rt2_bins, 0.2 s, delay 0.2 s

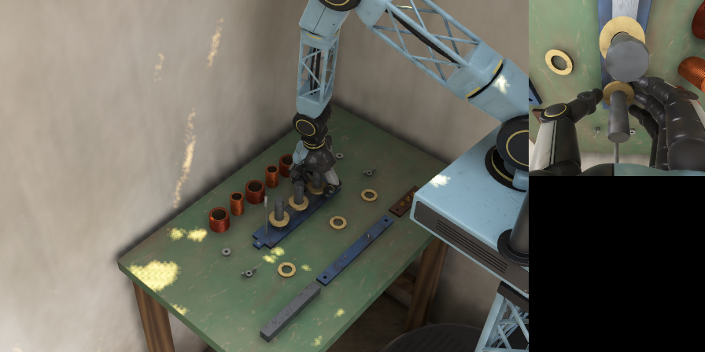R 575 73 856, 0 -14 -99, 100 7 -1, 52, tips 0 -36 175, 30 34 177, 0 40 178, -30 34 177. Camera -344 1143 2269, 52 -49 -70, -69 -72 -1

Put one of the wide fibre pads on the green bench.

0 128 128 152 128 128 128 194 128 128 128 128 128 128 128 127 128 128 128 128
